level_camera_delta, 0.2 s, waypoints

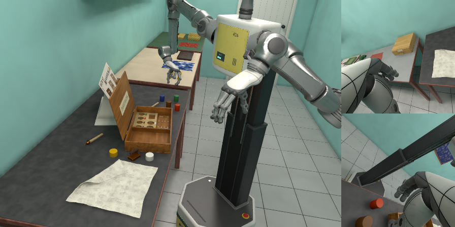R 54 681 1795, -14 94 -31, 84 -5 -54, 49, tips 14 20 134, 25 85 136, 6 85 135, -11 44 70. L 214 382 765, 0 100 0, 86 0 51, 104, tips 9 10 133, 25 -112 135, 7 -113 135, -11 -113 131. Base. Camera 868, 3 46 89, 100 -6 0

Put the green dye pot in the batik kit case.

R539542576509496504505t499496501i500501500m500501501r500499501 L500500500500500500500 B500500501
